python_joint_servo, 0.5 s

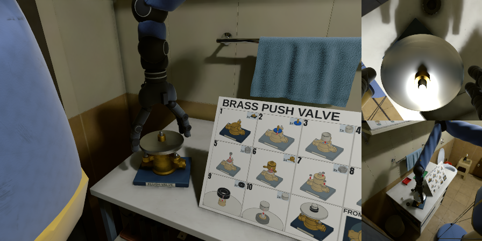R joints 100 11 -128 110 -53 -2 -140, 627 23 932, 0 0 -100, 81 -59 0, 148, tips 0 -86 176, 15 84 178, -15 85 178. Torso joints 872. Camera 69 -281 1276, 84 36 -42, 37 -93 -4
arm.servo_j([1.744, 0.194, -2.233, 1.913, -0.929, -0.036, -2.435])
arm.gripper.move(0.148)
arm.move_thumb(0.000, -0.086, 0.176)
arm.move_index(0.015, 0.084, 0.178)
arm.move_middle(-0.015, 0.085, 0.178)
torso.move(0.872)

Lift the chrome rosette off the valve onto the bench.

arm.gripper.move(0.128)
arm.move_thumb(0.000, -0.074, 0.179)
arm.move_index(0.015, 0.073, 0.180)
arm.move_middle(-0.015, 0.074, 0.180)
